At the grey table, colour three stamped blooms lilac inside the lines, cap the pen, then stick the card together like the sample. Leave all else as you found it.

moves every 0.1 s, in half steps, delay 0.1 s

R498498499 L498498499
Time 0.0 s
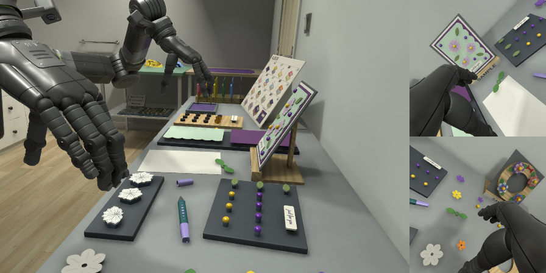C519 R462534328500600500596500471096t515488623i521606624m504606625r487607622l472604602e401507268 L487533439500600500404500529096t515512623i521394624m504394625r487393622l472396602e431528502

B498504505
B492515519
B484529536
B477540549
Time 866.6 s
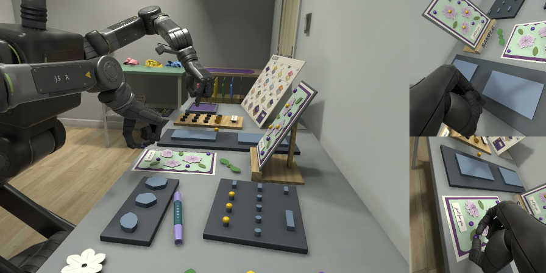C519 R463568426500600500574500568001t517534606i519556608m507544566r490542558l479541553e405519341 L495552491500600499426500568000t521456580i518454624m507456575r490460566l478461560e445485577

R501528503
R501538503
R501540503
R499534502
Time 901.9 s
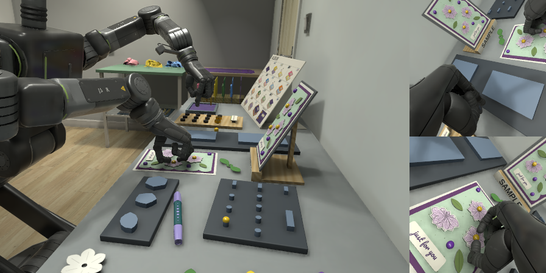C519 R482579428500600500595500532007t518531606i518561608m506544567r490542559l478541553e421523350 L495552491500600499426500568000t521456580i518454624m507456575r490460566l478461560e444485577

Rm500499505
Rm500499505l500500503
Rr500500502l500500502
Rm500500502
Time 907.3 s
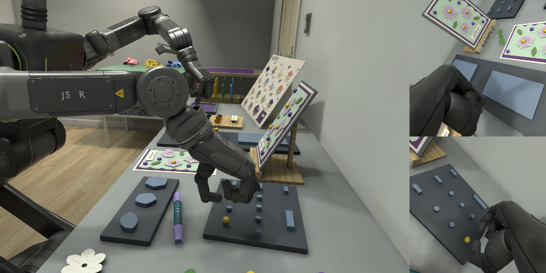C519 R510569359500600500600500506006t518532606i518563608m506543574r490540566l478539559e409519343 L495552491500600500426500568000t521456580i518454624m507456575r490460566l478461560e444485577

R497530501e504504502
R497520501
R499508502
R499504502
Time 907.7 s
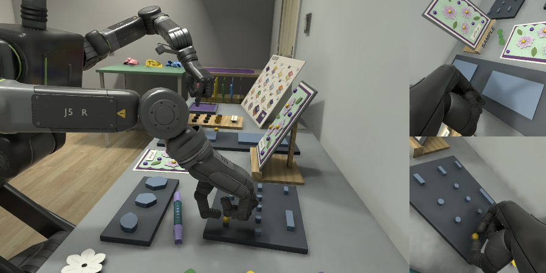C519 R510575359500600500600500506006t518532606i518563608m506543574r490540566l478539559e409520343 L495552491500600500426500568000t521456580i518454624m507456575r490460566l478461560e444485577

R499500502
hold
Rt500503500i500497500
Rt500505500i501495500
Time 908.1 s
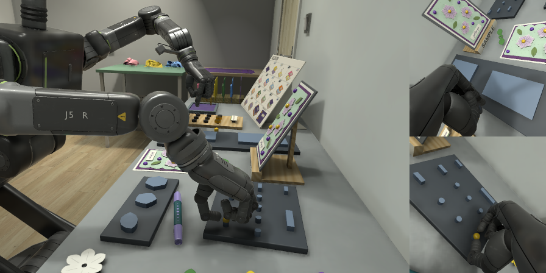C519 R510575359500600500600500506006t518532606i518562608m506543574r490540566l478539559e409520343 L496552491500600500426500568000t521456580i518454624m507456575r490460566l478461560e444485577

hold
Ri501495500
Ri500499500
Rt500501500
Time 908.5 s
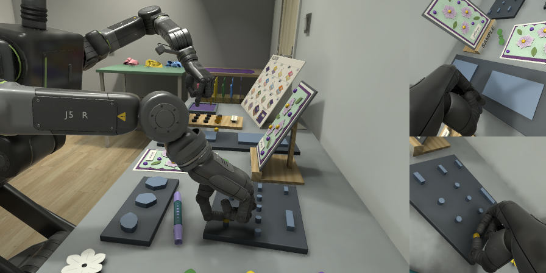C519 R510575359500600500600500506000t518536606i519558609m506543574r490540566l478539559e409520343 L496552491500600500426500568000t521456580i518454624m507456575r490460566l478461560e444485577

Rt500498499i500498498
Rt500500498i500495497m500500498r500500498l501500499
Rt501503497i501493496m500500497r500500497l501500497
Ri501495498m500500497
Rt501506497i501494498m500500497r500500497
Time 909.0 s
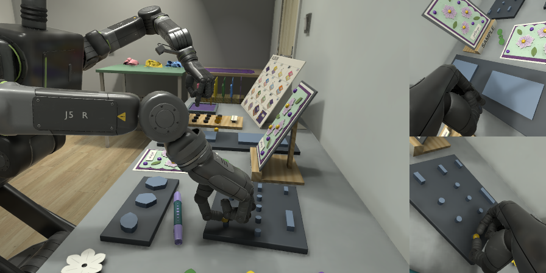C519 R510575359500600500600500506000t518535606i519557607m506543572r490540564l479539557e409520343 L495552491500600500426500568000t521456580i518454624m507456575r490460566l478461560e444485577

Rm500500497r500500497l501501498
Rm500500497l501501498
Rm500500497r500500497l500501498
hold
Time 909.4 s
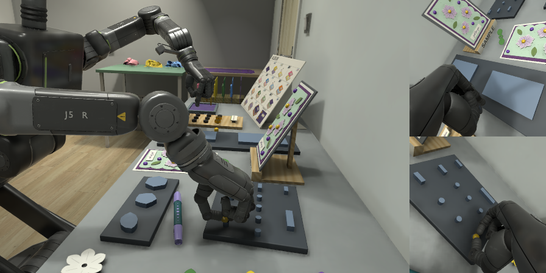C519 R510575359500600500600500506000t518535606i518556608m507543568r490540561l479540554e409520343 L495552491500600500426500568000t521456580i518454624m507456575r490460566l478461560e444485577

Rm500500497r500501497l500500498
hold
Rm500500497r500501498l500501498
hold
Rm500501498r500501498
hold
